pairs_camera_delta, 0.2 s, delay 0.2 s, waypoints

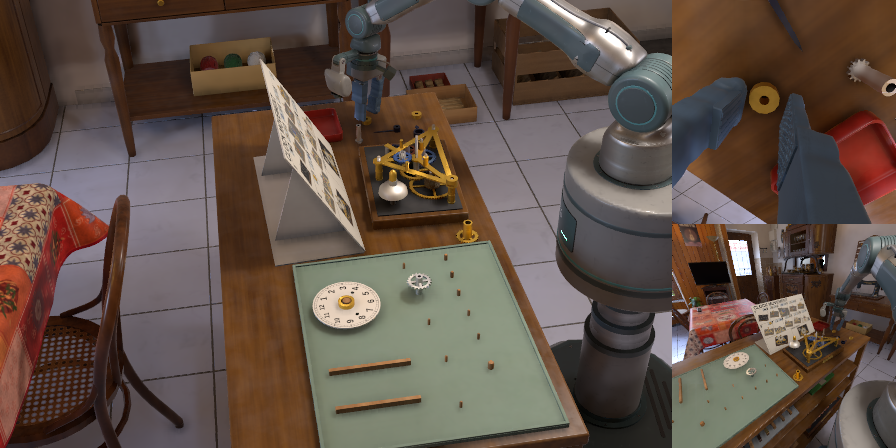R 65 -277 2329, -3 83 55, -70 38 -60, 31. Base. Camera 1242, -5 -79 -61

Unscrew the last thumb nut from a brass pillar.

position x=+20 y=-42 z=-66 rotation rx=+0.4 ry=+6.0 rz=+4.6 grip=-1 | base forward=+0 left=+1 turn_left=+0.0
